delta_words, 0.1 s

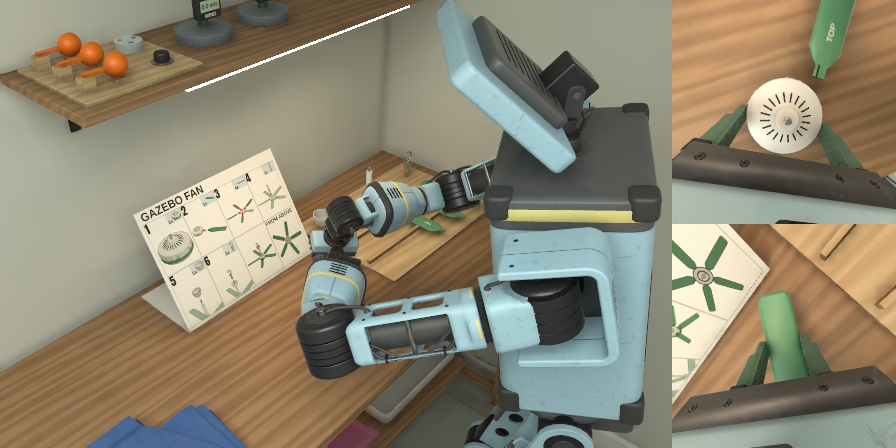R -23 1053 1347, -22 93 30, 96 16 23, 44. L -5 1051 1142, -9 94 33, 96 0 27, 97. Base. Camera 1098, 0 57 82, 100 0 0

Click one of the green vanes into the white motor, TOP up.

R left 2 down 13 near 8 cw 1 close 10 L right 19 down 8 near 5 cw 3 close 10
